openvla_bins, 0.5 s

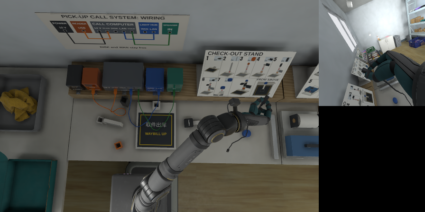R 334 -12 715, 51 -68 53, 84 53 -12, 2, tips 12 28 104, 13 48 106, 5 38 54. Base. Camera 1314, 0 -22 -98

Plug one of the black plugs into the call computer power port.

125 127 128 128 128 128 1 128 128 128 128 128 128 128 128 128 129 223 127
